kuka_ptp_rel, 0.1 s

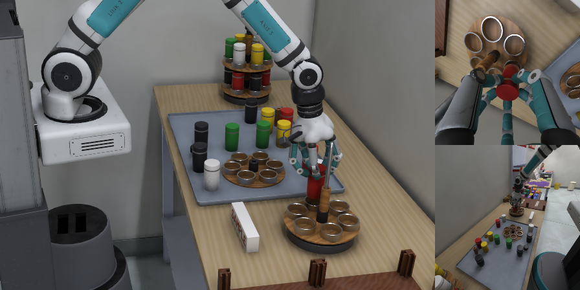R joints 22 32 105 -4 31 -76, 592 -223 147, 18 -11 -98, 54 84 1, 36, tips 0 -25 145, 25 -8 146, 15 22 145, -15 21 146, -24 -8 146. Torso joints 719. Base. Camera -131 -1327 873, 34 82 -46, 93 -37 3

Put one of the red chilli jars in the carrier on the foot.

PTP_REL {A1 0.02, A2 0.41, A3 -0.03, A4 -0.03, A5 -0.38, A6 0.03}
GRIP(21.6)
